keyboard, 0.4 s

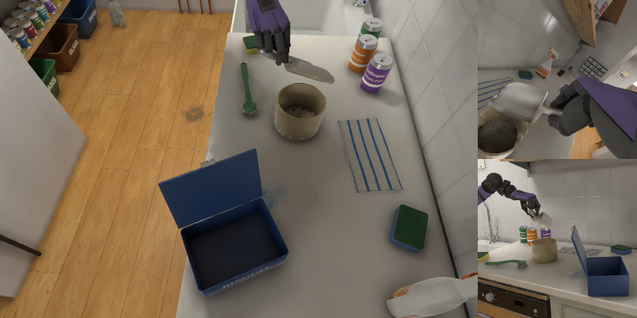R 83 456 562, 16 96 -24, 27 -28 -92, 10, tips 15 34 122, 24 59 122, 7 59 122, -8 29 64, -17 31 57. Base. Camera 710, -2 85 53, 100 3 0

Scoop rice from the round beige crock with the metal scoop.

> x10 B -65 -1 0.0
